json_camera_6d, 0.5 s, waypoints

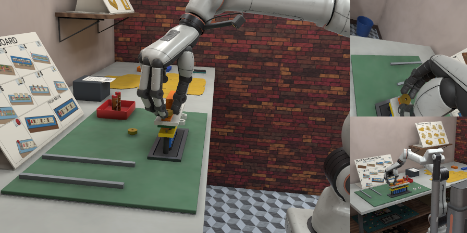R -18 -20 834, -3 95 30, -80 16 -58, 20, tips 21 44 177, 34 85 178, 9 86 178, -14 61 81, -31 59 74. Base. Camera 368, 4 -95 -30
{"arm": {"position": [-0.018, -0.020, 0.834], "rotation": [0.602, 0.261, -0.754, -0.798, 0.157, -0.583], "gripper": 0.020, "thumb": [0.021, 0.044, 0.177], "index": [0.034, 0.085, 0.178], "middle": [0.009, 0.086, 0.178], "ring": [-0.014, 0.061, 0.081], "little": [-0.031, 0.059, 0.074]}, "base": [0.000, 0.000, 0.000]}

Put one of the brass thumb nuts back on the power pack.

{"arm": {"position": [-0.017, -0.020, 0.834], "rotation": [0.021, 0.300, -0.954, -0.999, -0.032, -0.032], "gripper": 0.004, "thumb": [0.023, 0.055, 0.175], "index": [0.033, 0.081, 0.177], "middle": [0.009, 0.080, 0.176], "ring": [-0.014, 0.061, 0.081], "little": [-0.031, 0.059, 0.074]}, "base": [0.000, 0.000, 0.000]}
